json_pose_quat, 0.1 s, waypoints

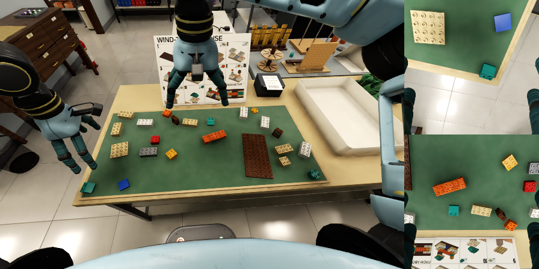R 411 -12 293, 0 0 -100, 0 100 0, 112, tips 19 -66 131, 19 66 131, -19 66 131, -19 -66 131. L 363 294 184, -2 3 -100, -97 -25 1, 112, tips 19 66 131, 19 -66 131, -19 -66 131, -19 66 131. Base. Head -4 54. Camera 126 -4 533, 58 -4 -81, -7 -100 0
{"right": {"position": [0.411, -0.012, 0.293], "rotation": [0.001, 0.000, -1.000, 0.000], "gripper": 0.112, "thumb": [0.019, -0.066, 0.131], "index": [0.019, 0.066, 0.131], "middle": [-0.019, 0.066, 0.131], "ring": [-0.019, -0.066, 0.131]}, "left": {"position": [0.363, 0.294, 0.184], "rotation": [0.007, -0.790, 0.613, 0.017], "gripper": 0.112, "thumb": [0.019, 0.066, 0.131], "index": [0.019, -0.066, 0.131], "middle": [-0.019, -0.066, 0.131], "ring": [-0.019, 0.066, 0.131]}, "base": [0.000, 0.000, 0.000], "head": [-0.070, 0.942]}

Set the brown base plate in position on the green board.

{"left": {"position": [0.342, 0.275, 0.134], "rotation": [-0.001, -0.476, 0.880, 0.010]}, "base": [0.000, 0.001, 0.001], "head": [-0.064, 0.942]}
